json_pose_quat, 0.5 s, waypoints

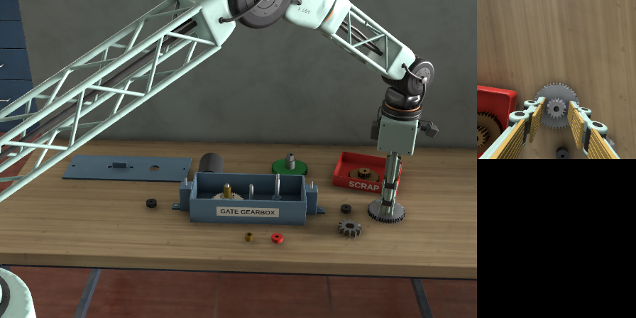R 551 -842 39, 0 0 -100, -97 26 0, 46. Base. Camera -731 -521 884, 87 3 -50, 4 -100 1
{"arm": {"position": [0.551, -0.842, 0.039], "rotation": [0.001, -0.609, 0.793, 0.000], "gripper": 0.046}, "base": [0.000, 0.000, 0.000]}

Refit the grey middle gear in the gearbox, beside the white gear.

{"arm": {"gripper": 0.023}}
